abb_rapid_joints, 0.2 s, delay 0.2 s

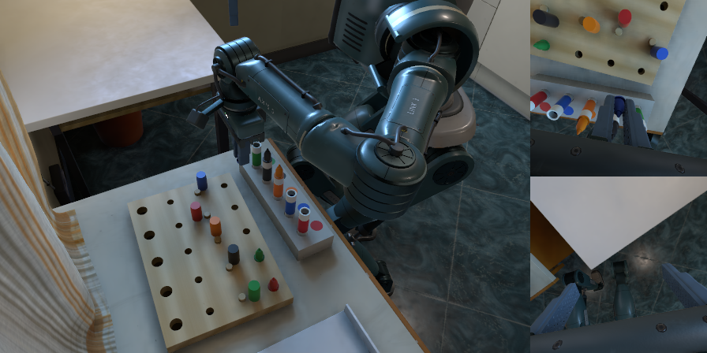R joints 108 51 -90 119 -73 97 -111, 372 -187 222, 0 0 -100, 0 -100 0, 110. L joints 96 65 -90 124 95 -93 80, 371 256 145, 0 0 -100, 36 -93 0, 13. Torso joints 247. Base. Camera 375 849 727, -6 -67 -74, -100 7 1
T_ROB_R: MoveAbsJ [108.4,51.1,-89.7,119.3,-72.7,97.0,-110.8], vmax, fine, tool0;
T_ROB_R: g_MoveTo 110.0;
T_ROB_L: MoveAbsJ [95.7,65.2,-90.1,123.6,94.9,-92.7,79.6], vmax, fine, tool0;
T_ROB_L: g_MoveTo 13.2;
Set_torso [246.6];
Set_base [0.0,0.0,0.0];

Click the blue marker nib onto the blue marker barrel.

T_ROB_L: MoveAbsJ [97.0,83.7,-87.0,135.9,98.0,-96.5,73.7], vmax, fine, tool0;
T_ROB_L: g_MoveTo 7.1;
Set_base [-0.1,0.0,0.0];
